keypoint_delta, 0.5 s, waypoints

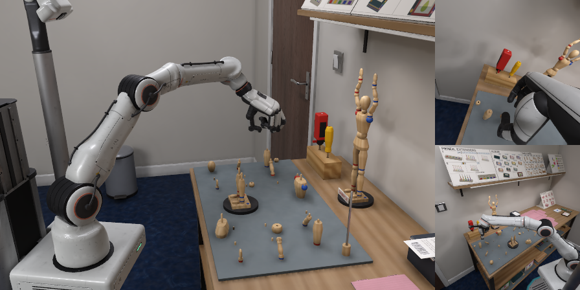R 175 531 1524, 2 99 11, 98 0 -20, 16, tips 24 40 154, 24 93 156, 9 62 105, -14 57 94, -30 55 85. Camera 697, -1 35 94, 100 3 0

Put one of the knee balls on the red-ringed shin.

R556623570505498509497498516t500500500i500500500m500500500r500500500l501500500
